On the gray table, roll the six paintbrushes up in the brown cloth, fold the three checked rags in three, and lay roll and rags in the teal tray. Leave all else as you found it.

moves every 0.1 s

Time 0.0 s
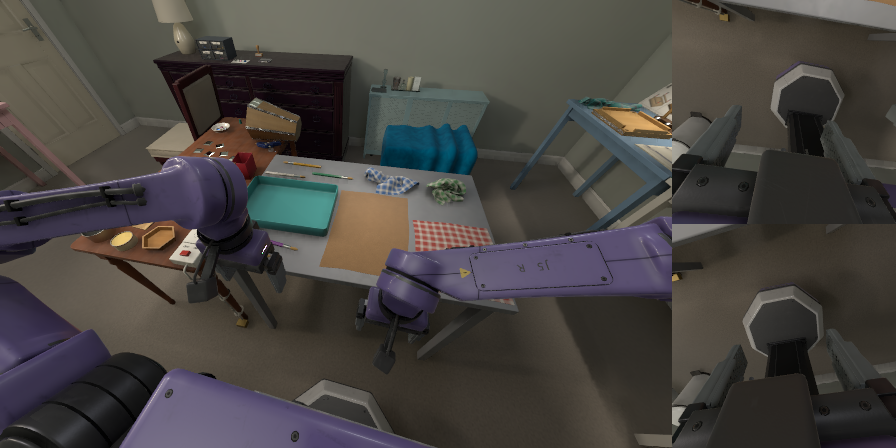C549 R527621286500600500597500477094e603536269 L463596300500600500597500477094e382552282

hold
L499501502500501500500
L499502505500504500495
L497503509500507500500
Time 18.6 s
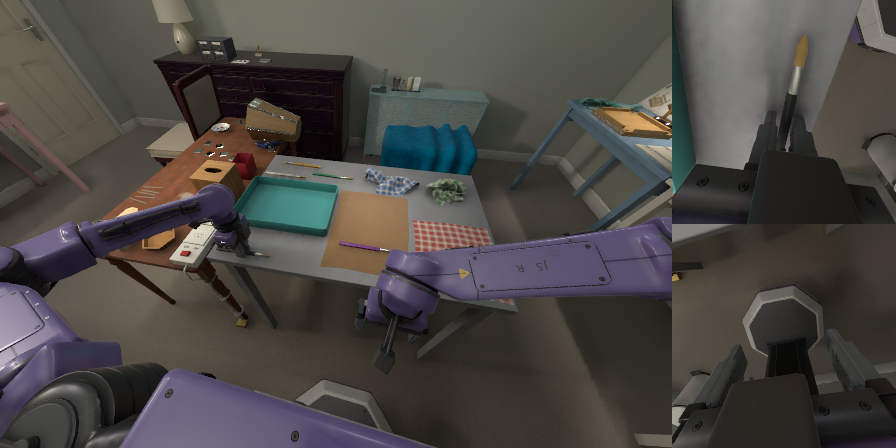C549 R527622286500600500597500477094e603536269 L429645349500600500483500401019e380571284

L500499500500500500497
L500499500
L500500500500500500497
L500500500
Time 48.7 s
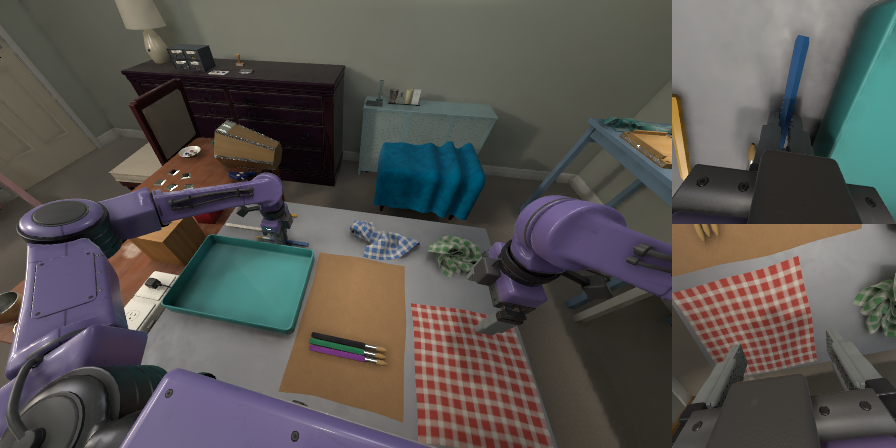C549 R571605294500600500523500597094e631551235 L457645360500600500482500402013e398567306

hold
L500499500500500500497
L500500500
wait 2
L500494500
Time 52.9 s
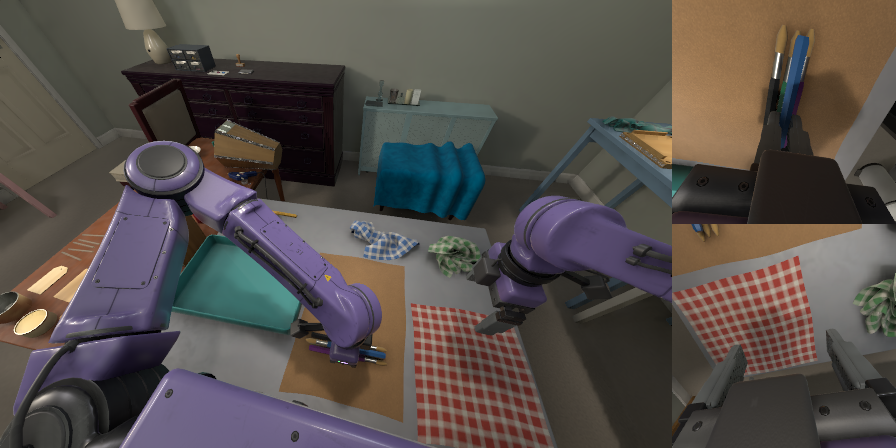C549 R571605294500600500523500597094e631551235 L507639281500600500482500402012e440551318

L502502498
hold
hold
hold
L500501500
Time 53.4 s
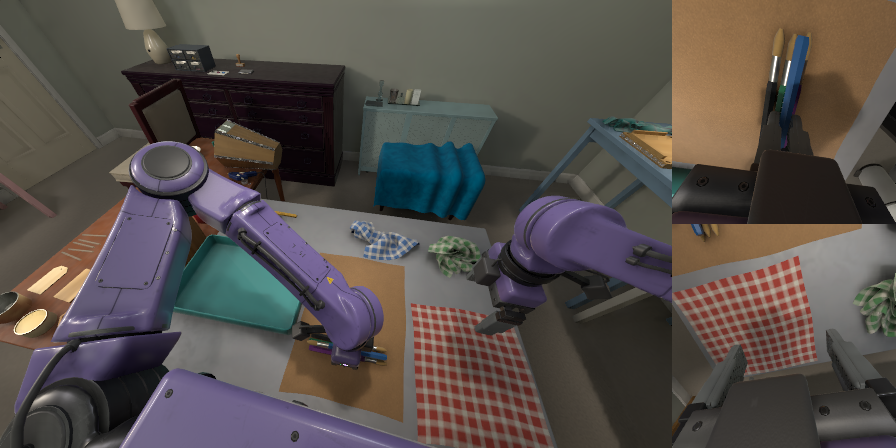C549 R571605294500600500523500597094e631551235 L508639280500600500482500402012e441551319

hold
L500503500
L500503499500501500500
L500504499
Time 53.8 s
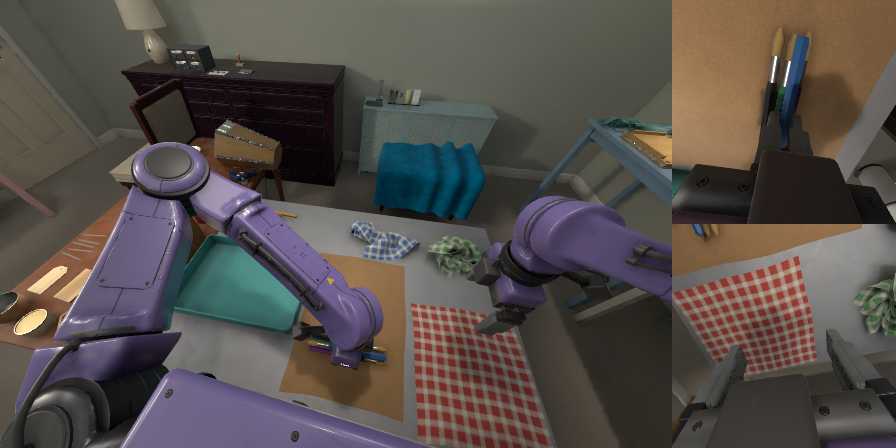C549 R571605294500600500523500597094e631551235 L508640280500600500482500402012e441551319

L500504499
L500504500
L500503500
hold
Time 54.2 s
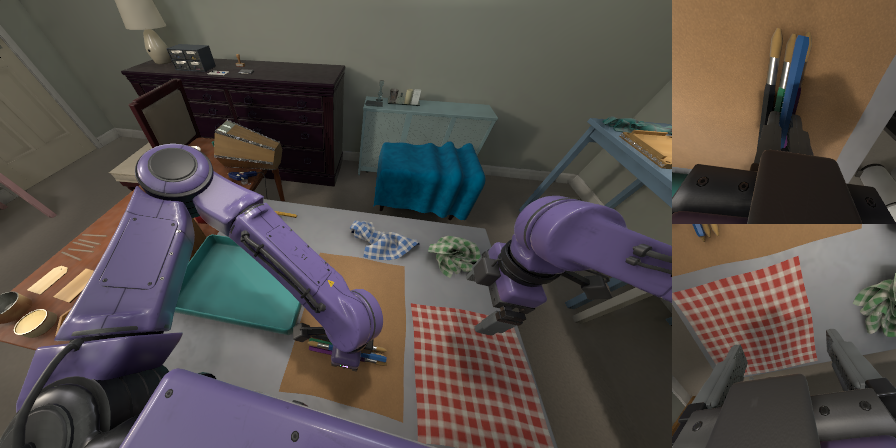C549 R571605294500600500523500597094e631551235 L508641280500600500481500402012e442552319

hold
hold
L500500500500501499507
hold
hold
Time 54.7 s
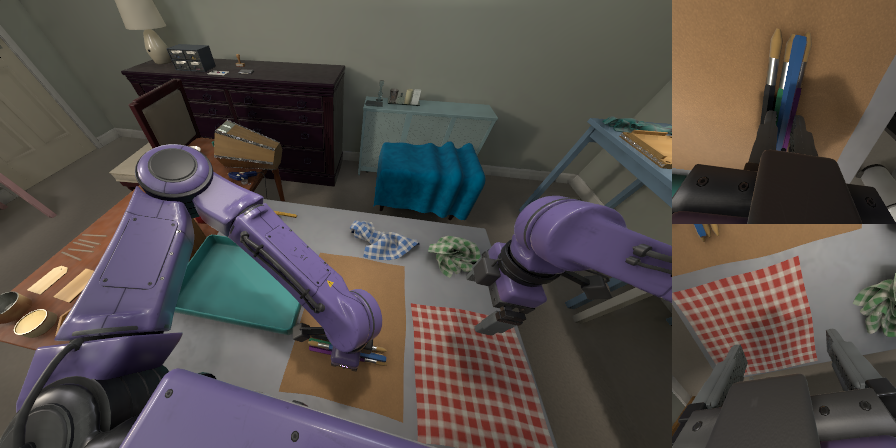C549 R571605294500600500523500597094e631551235 L508642280500600500481500402019e441552319

hold
hold
hold
hold
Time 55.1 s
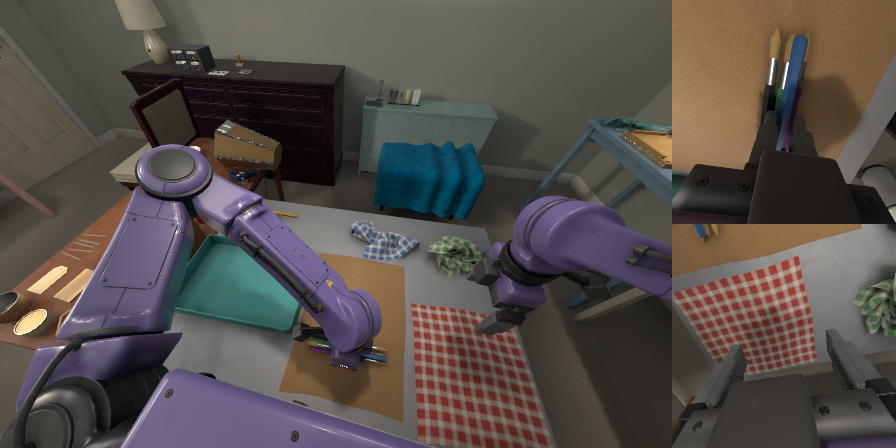C549 R571605294500600500523500597094e631551235 L508642280501600500480500402019e441552319

L500494500
L499487500e495495498
L499478501e492490496
L499471501500500500503e489485495
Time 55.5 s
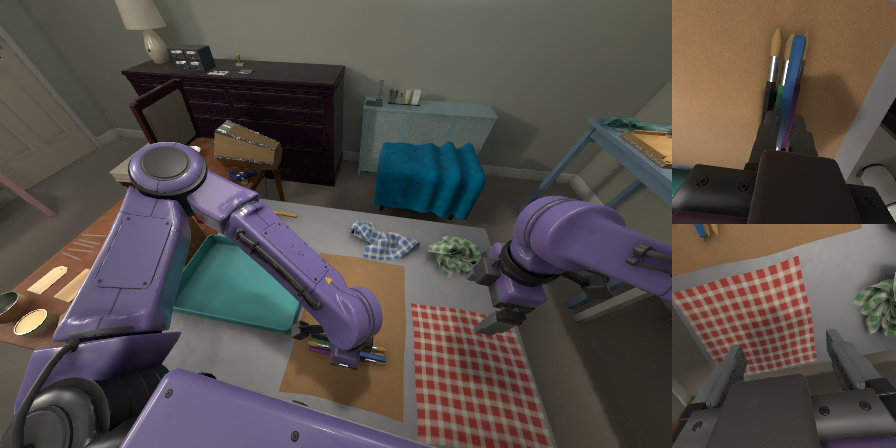C549 R571605294500600500523500597094e631551235 L507638280501600500480500402019e440551318

L497463503e484481492
L494458507
L487462515
L479470524
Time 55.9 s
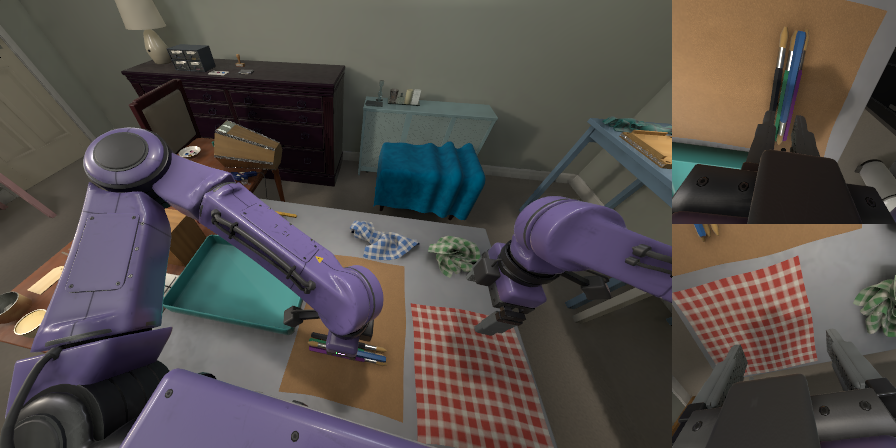C549 R571605294500600500523500597094e631551235 L505625283501600500480501402022e432544315

L473482532e452503489
L469491537e450513489
L467497539
L467500539500499501500
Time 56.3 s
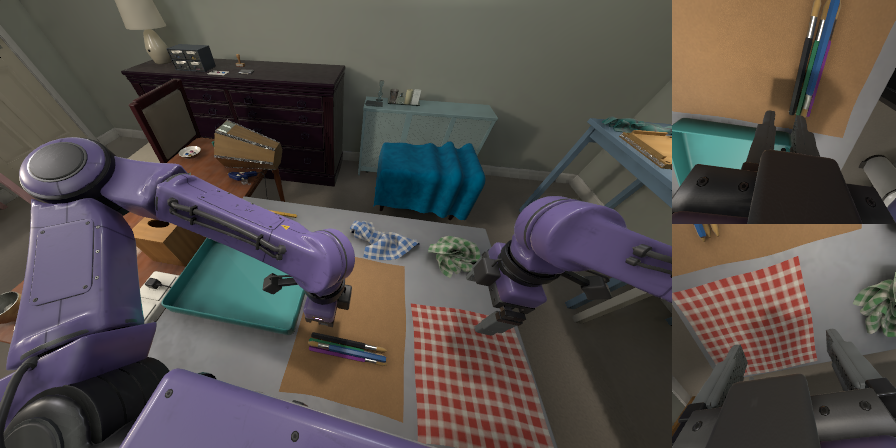C549 R571605294500600500523500597094e631551235 L496620294501600500480500402022e415547311

L467500538
L467500539500500501503
L467500539e466517482
L467500540e471518483
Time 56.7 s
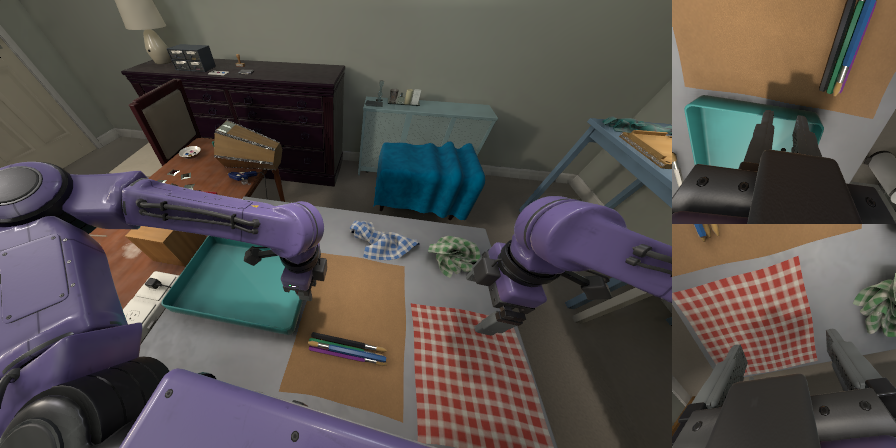C549 R571605294500600500523500597094e631551235 L484619308501600499481500402025e401552305

L467500539
L467500539
L467500539
L467499539
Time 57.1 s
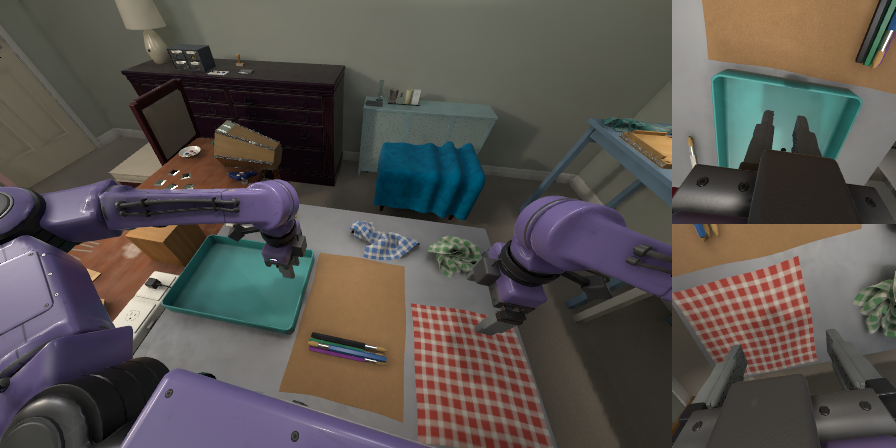C549 R571605294500600500523500597094e631551235 L474619320501600499481499402025e392557298

L467499539
L467499539
L467499539
L467499539
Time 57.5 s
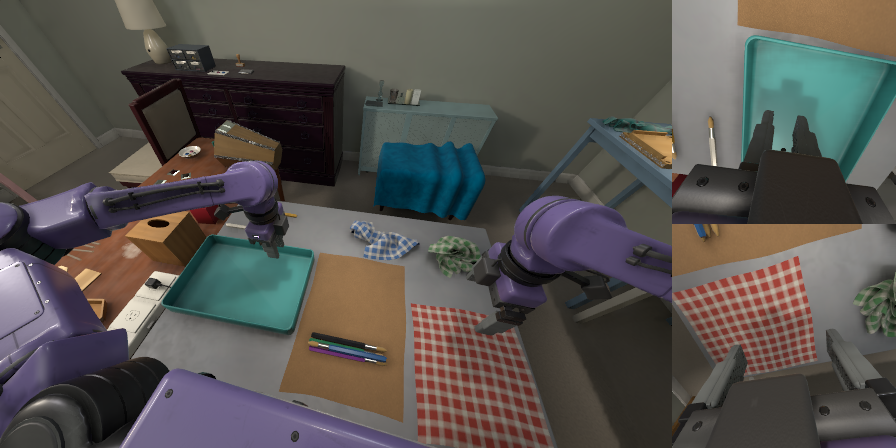C549 R571605294500600500523500597094e631551235 L461619335501600499481500402025e388559294

L467500539e496508497
L467500539501499501503
L467499539
L468499538
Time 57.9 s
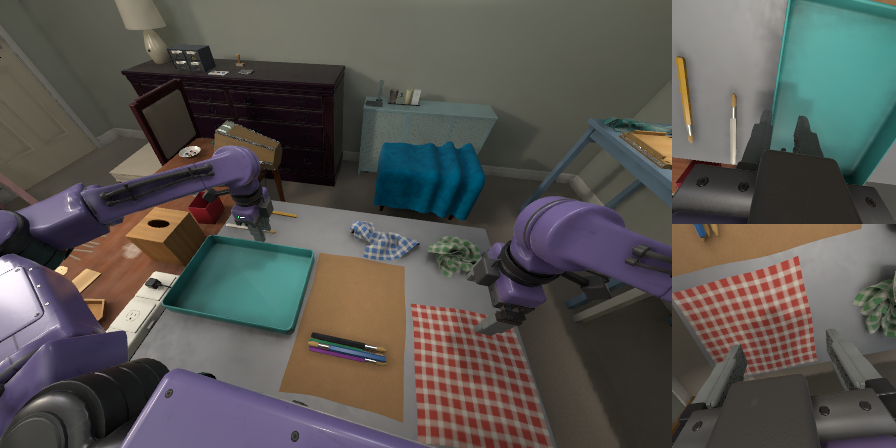C549 R571605294500600500523500597094e631551235 L451619347500600499481500402028e386562293

L468499538
L468499538
L468499539
L468501538
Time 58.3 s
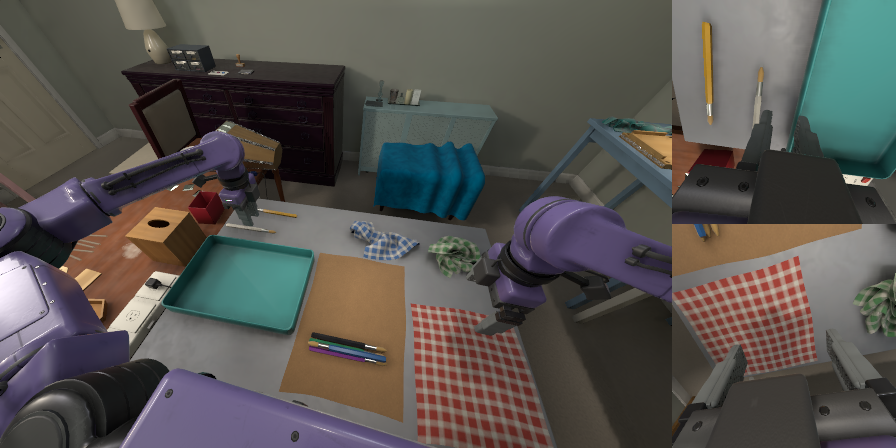C549 R571606294500600500523500597094e631551235 L438618362500600500481500402028e388562295

L470508536
L474517531e509508512
L482526521
L491530511
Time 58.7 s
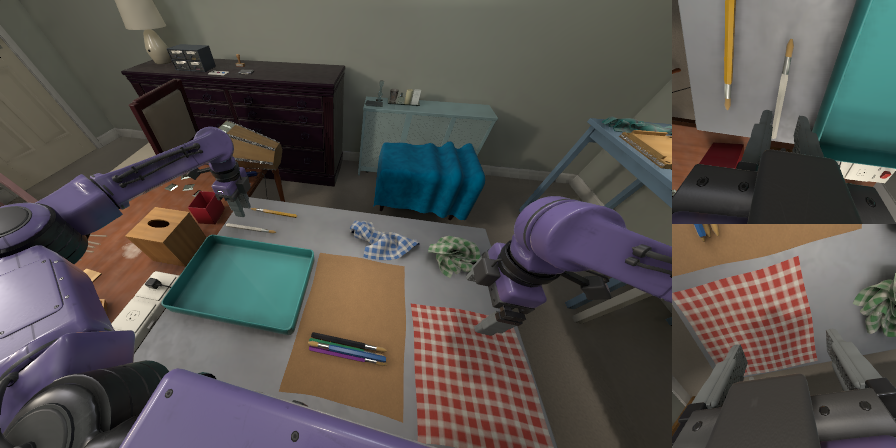C549 R571605294500600500523500597094e631551235 L429623373500600499482499402028e391563299

L497527504
L500521500
L500512500500500500500
hold
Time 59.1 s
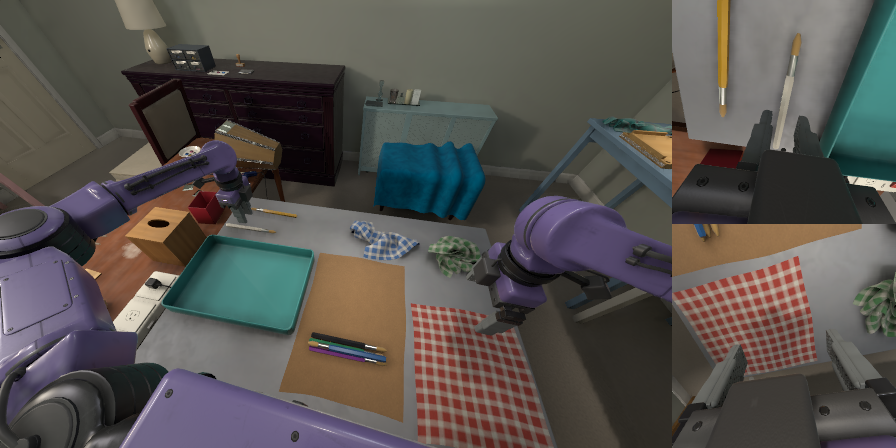C549 R571605294500600500523500597094e631551235 L428631374500600500481500402028e391566299

hold
hold
hold
L501502500
L500505500
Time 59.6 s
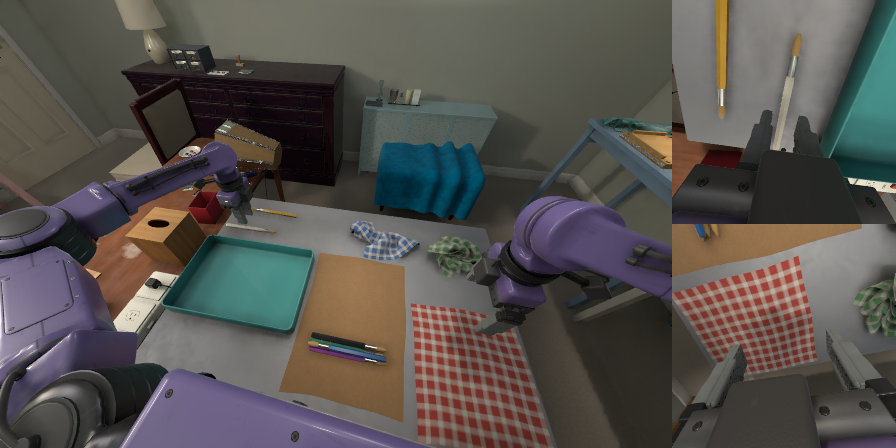C549 R571605294500600500523500597094e631551235 L428632374500600500481500402028e391566300

L500508500
L500510500
L501513499
L501516499
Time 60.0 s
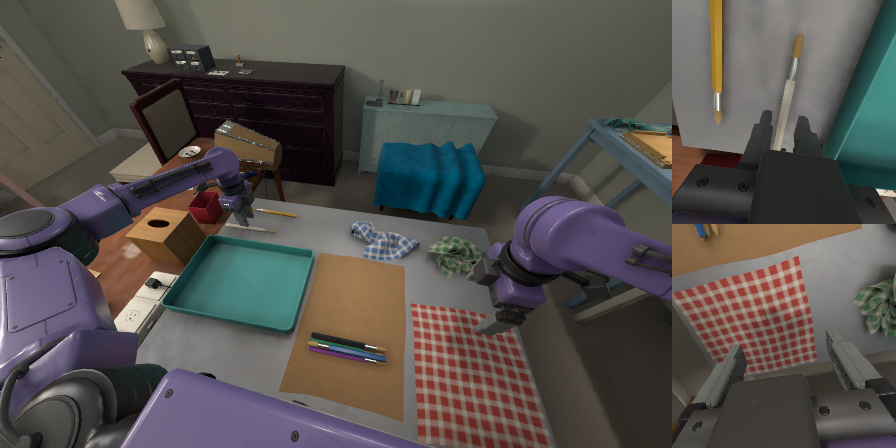C549 R571605294500600500523500597094e631551235 L428636374500600500481500402028e391567300

L501518499
L501518500501500500500
L500516500
L501514499
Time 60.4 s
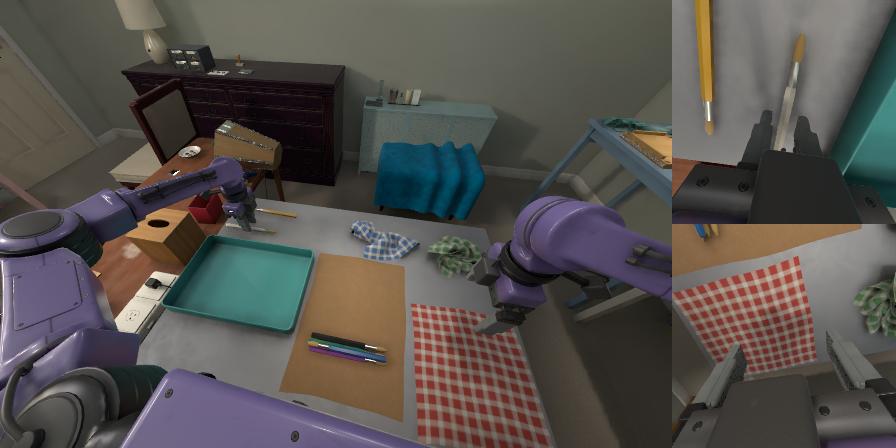C549 R571605294500600500523500597094e631551235 L428642374500600500481500402028e392568300

L500510500
L500507500
L500504500
hold
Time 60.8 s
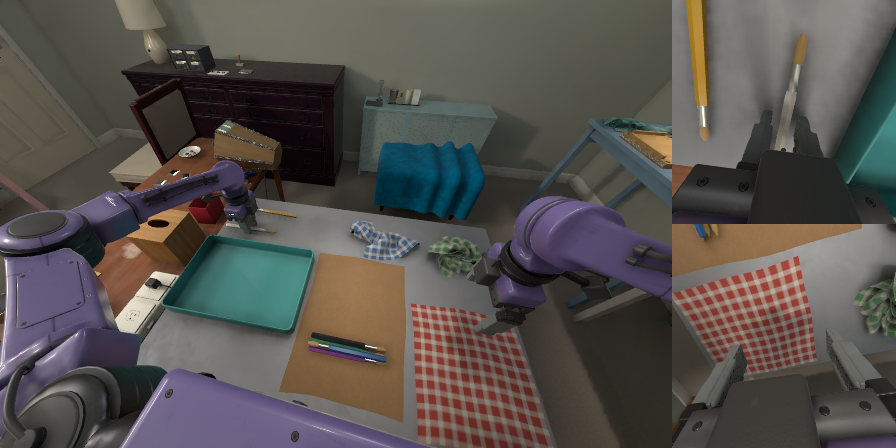C549 R571605294500600500523500597094e631551235 L428644374500600500481500402028e392569301

hold
hold
L500500500500500500497
hold
L500500500500500500497
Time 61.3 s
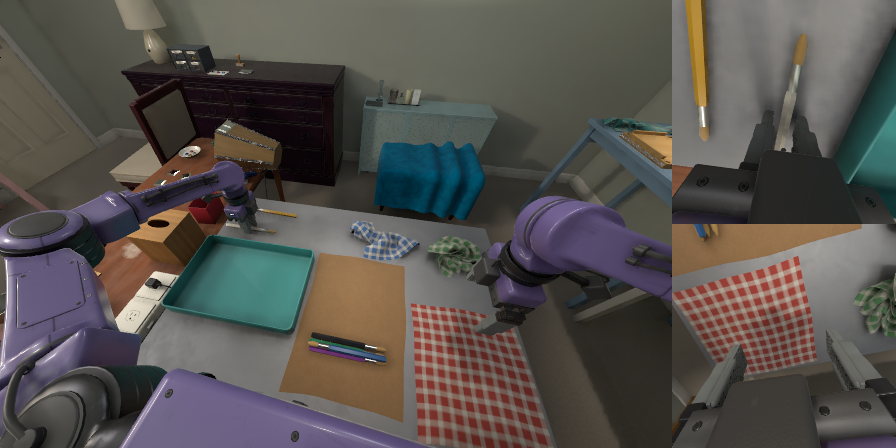C549 R571605294500600500523500597094e631551235 L428644374500600500481500402022e392569301

hold
L500500500500500500497
hold
L500500500500500500497
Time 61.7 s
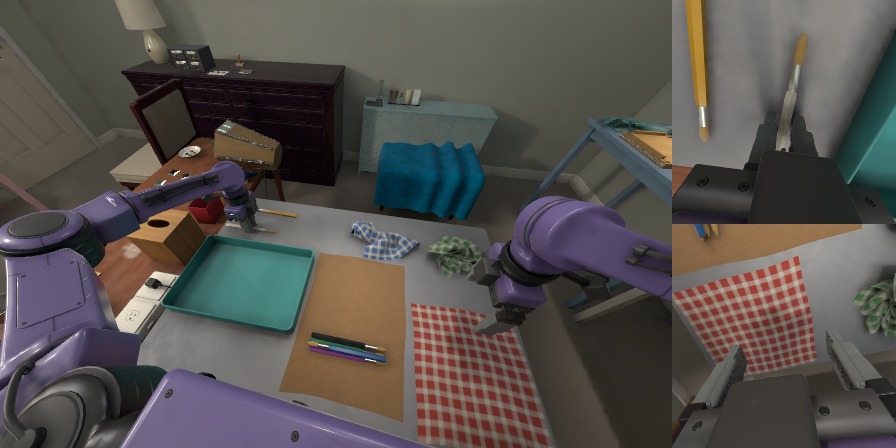C549 R571605294500600500523500597094e631551235 L428644374500600500481500402016e392569301

hold
L500500500500500500497
hold
L500500500500500500497
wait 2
L500500499500500500497
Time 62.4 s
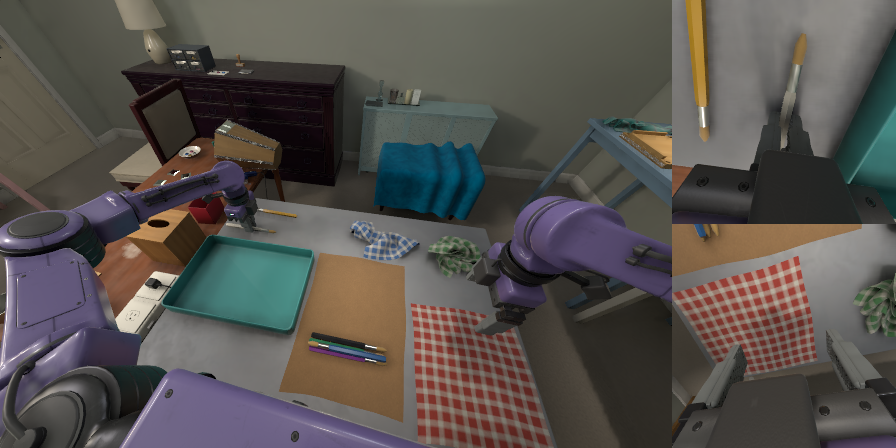C549 R571605294500600500523500597094e631551235 L428644374500600500481500402012e392569301

hold
hold
L500500500
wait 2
L500494500
L500488500
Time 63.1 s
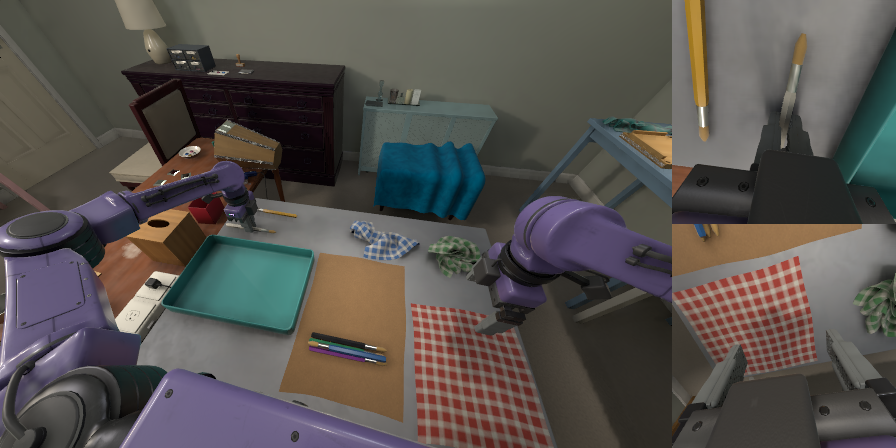C549 R571605294500600500523500597094e631551235 L428644374500600500481500402012e392569301

L500479500e497498497
L500471500
L500463500
L501457499
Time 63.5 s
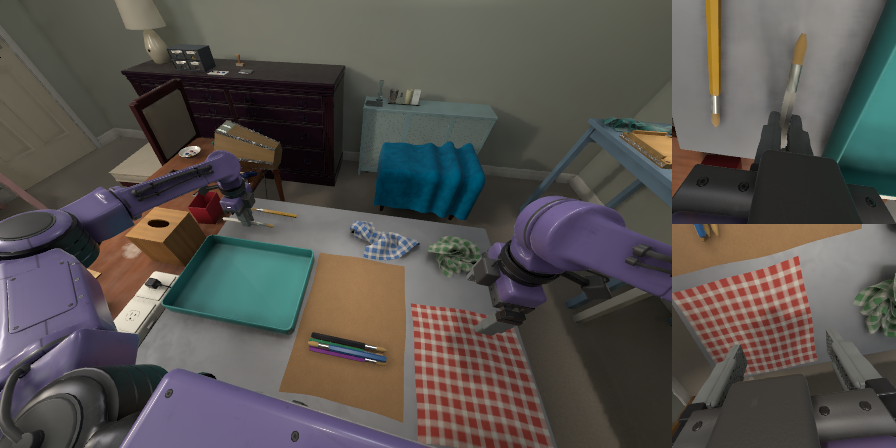C549 R571605294500600500523500597094e631551235 L428635374500600500481500402012e391567299

L506456493
L513460486
L521471477
L527483470
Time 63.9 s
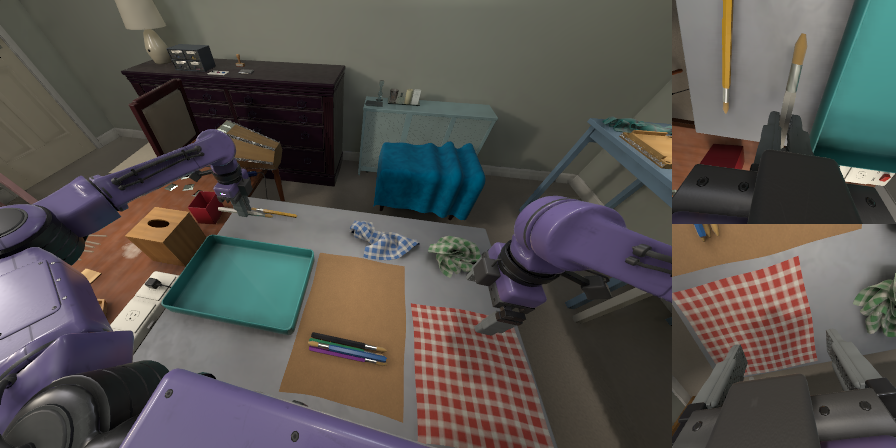C549 R571605294500600500523500597094e631551235 L432621370500600501481501402012e389563297

L530493466
L532498464
L533500463e496500495
L533500463e497502497
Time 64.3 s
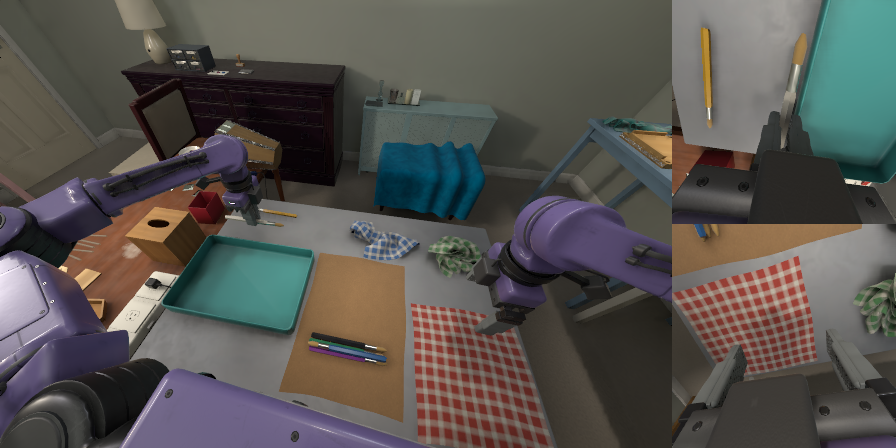C549 R571605294500600500523500597094e631551235 L443619358500600501481501402012e387561295

L532501463
L532501464
L533501464
L533500464
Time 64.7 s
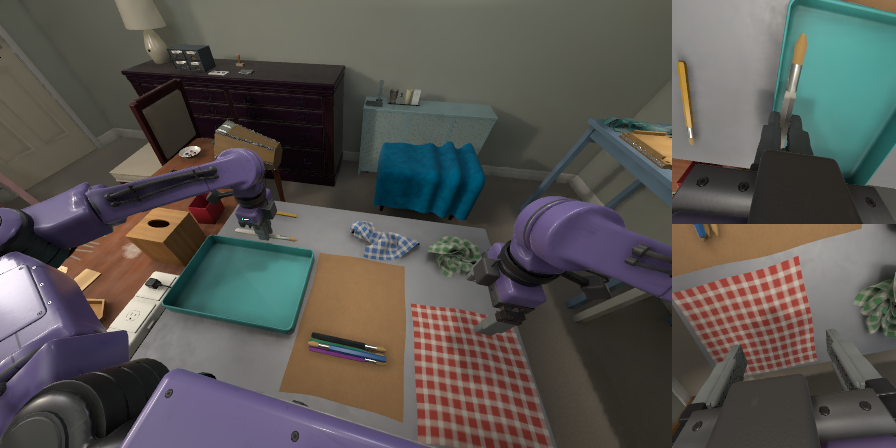C549 R571605294500600500523500597094e631551235 L454619345500600501481501402012e387561294

L533500463
L532500464
L532500464
L532500464e512493511
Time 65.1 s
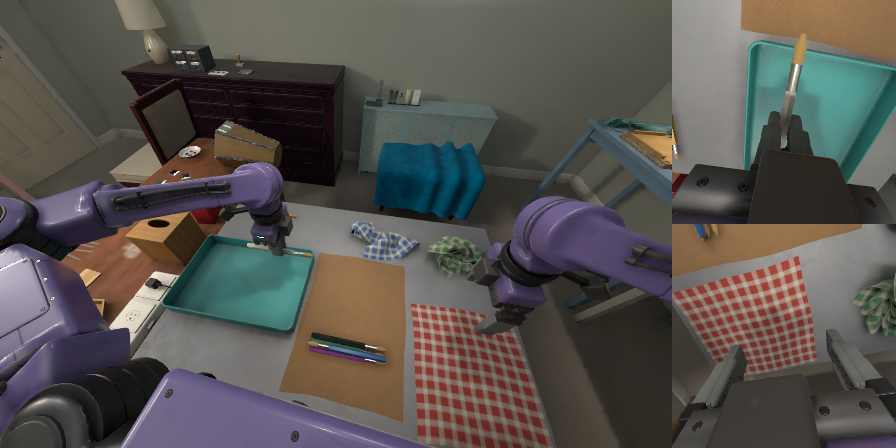C549 R571605294500600500523500597094e631551235 L466620332499600501481501402012e390558297

L533499463e515493513
L533499463
L532500464
L532500464
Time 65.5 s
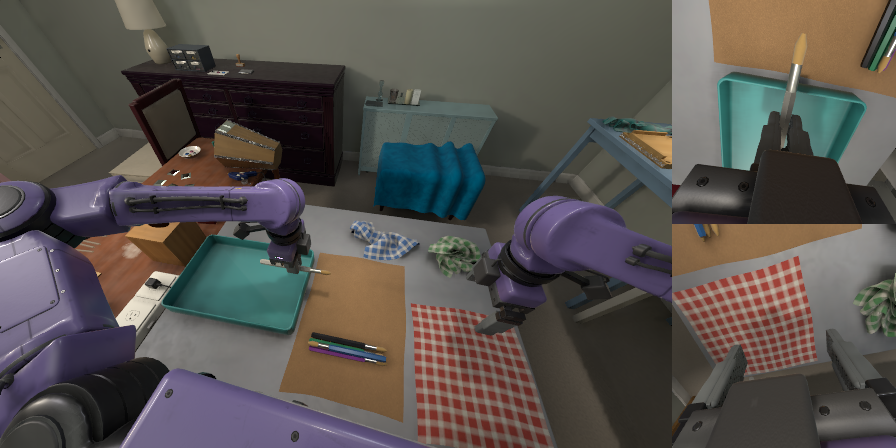C549 R571605294500600500523500597094e631551235 L477619320499600501481500402012e396555302

L532500464
L532500463
L533500464e533487517
L533500464e536487516
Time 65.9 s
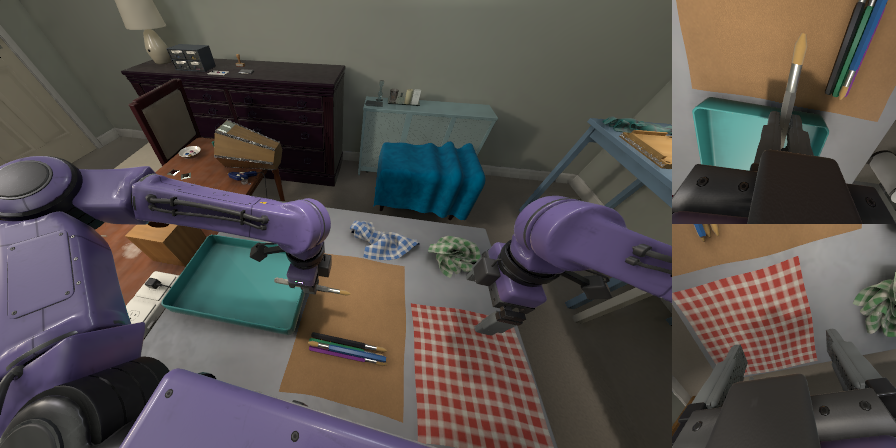C549 R571605294500600500523500597094e631551235 L489619307499600501481501402012e407549308

L532500464e539488515
L532500464e541487513
L532503464e544488512
L531507465e546492511
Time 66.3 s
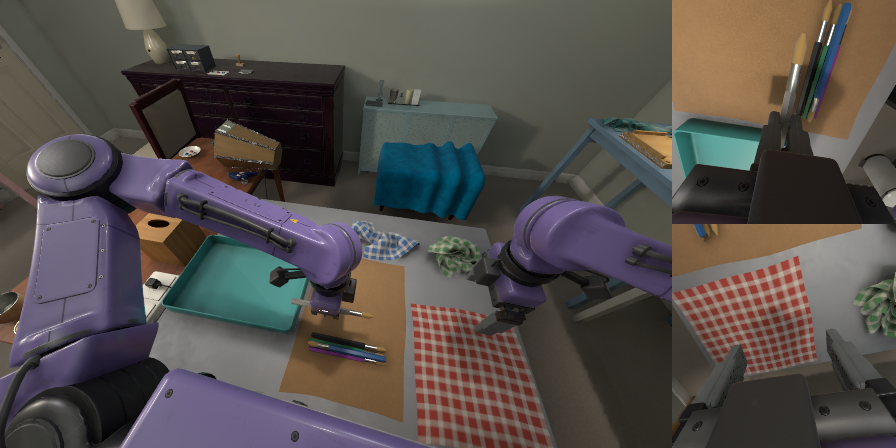C549 R571605294500600500523500597094e631551235 L500620294499600501481501402012e421544313

L525519472
L519530480
L510536489
L504535495e515519509
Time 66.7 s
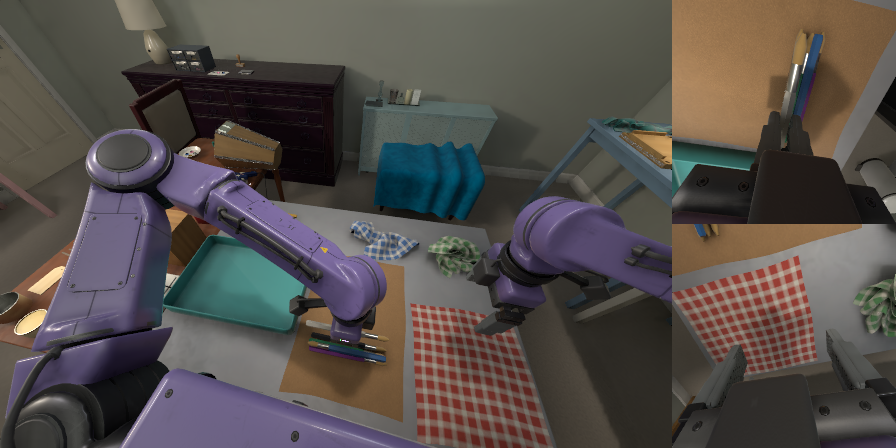C549 R571606294500600500523500597094e631551235 L507629286499600500481500402012e435546316

L501528499e507518507
L500521500
L500514499
L501508497
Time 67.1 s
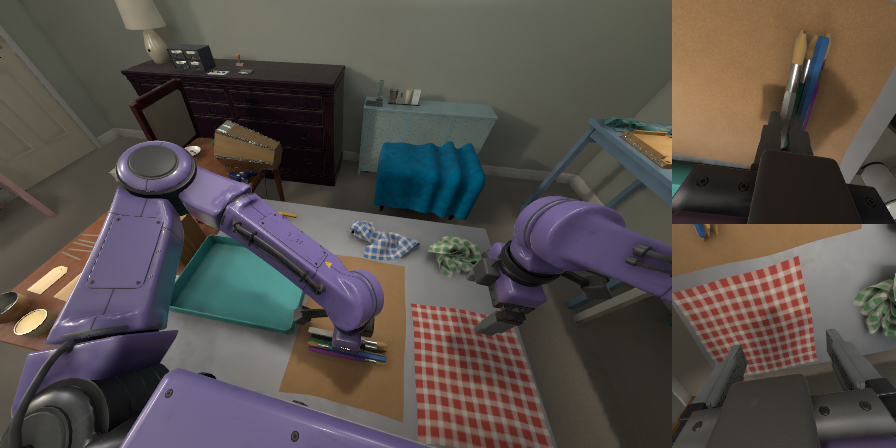C549 R571605294500600500523500597094e631551235 L508637286500600500481500402012e437551318

L501505496
L501504495
L501504496
L501504497
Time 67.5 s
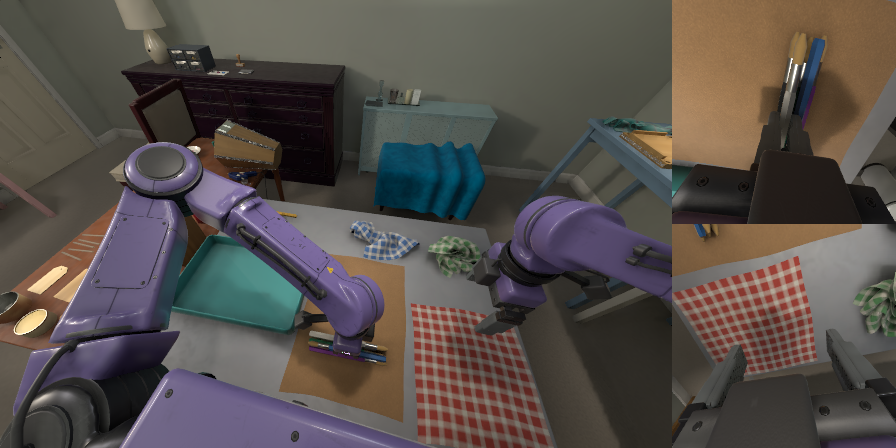C549 R571605294500600500523500597094e631551235 L508638284500600500481500402012e439551319

hold
L500501499
L500500499
hold
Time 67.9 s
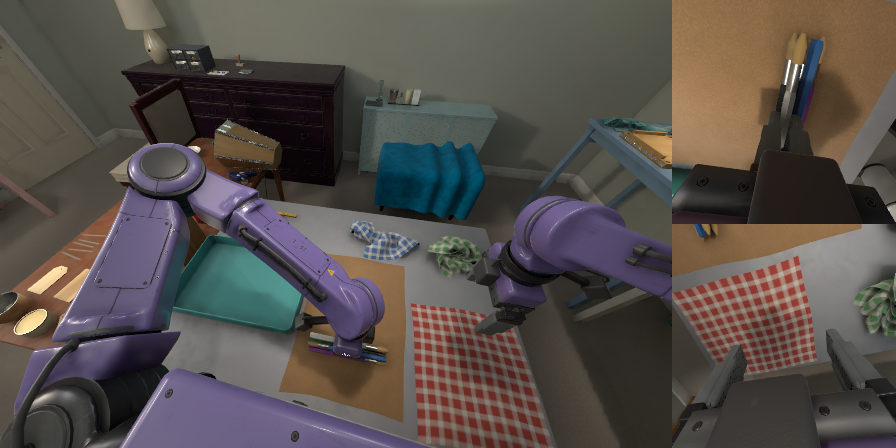C549 R571605294500600500523500597094e631551235 L508639284500600500481500402012e440552319

hold
hold
L500500500500500500507
hold
hold
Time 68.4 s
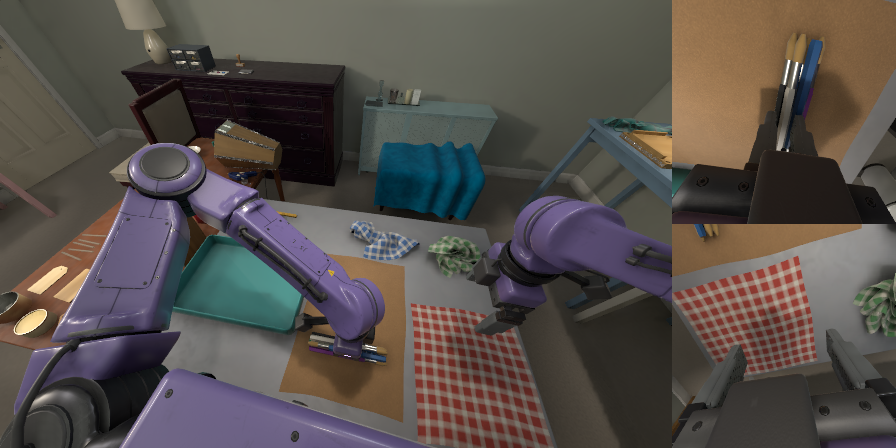C549 R571605294500600500523500597094e631551235 L508639284500600500481500402019e440552319

hold
hold
hold
hold
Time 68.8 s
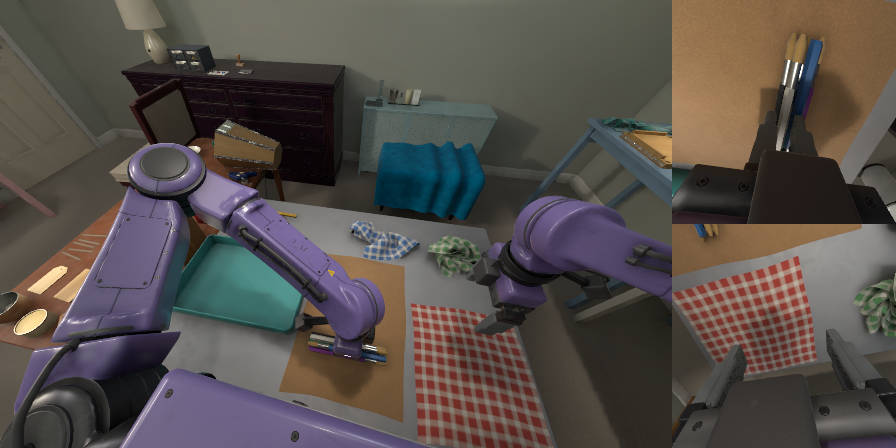C549 R571605294500600500523500597094e631551235 L508639284500600500481500402019e440552319

hold
L499495500
L499488500
L499479501e492490496
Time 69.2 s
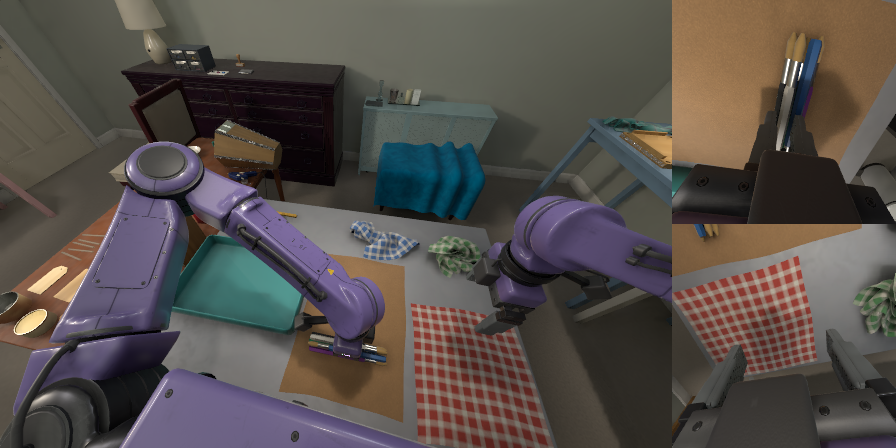C549 R571605294500600500523500597094e631551235 L508638284500600500481500402019e439550318

L499472502500500500503e489487495
L497465506e483483492
L493461511e477482490
L487467521e468489490
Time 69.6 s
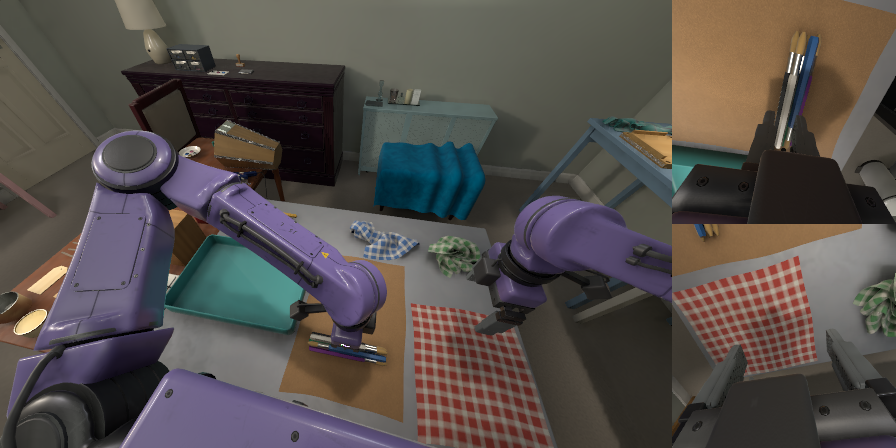C549 R571605294500600500523500597094e631551235 L507626286500600500481500402022e433545316

L481476531500501500500e462498491
L477488538e460507492
L476494542e461511492
L475498542500500501503e465513492
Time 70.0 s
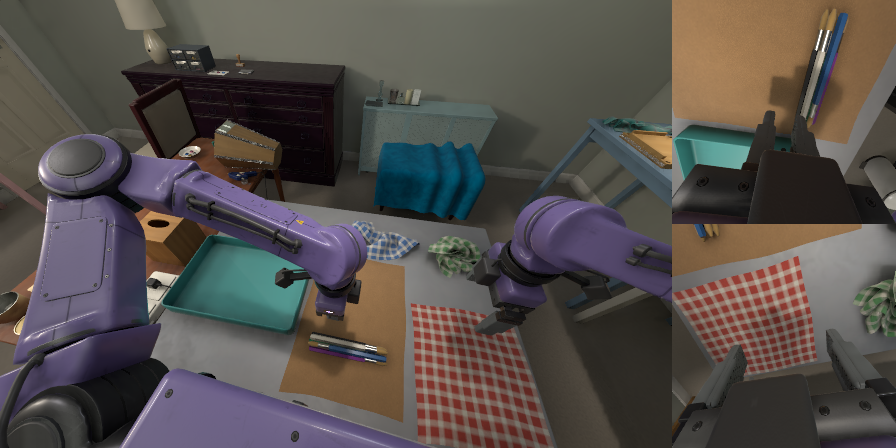C549 R571605294500600500523500597094e631551235 L500620297500600500481500402022e420546313

L475499543500500501500
L475500542
L476500543
L475499542
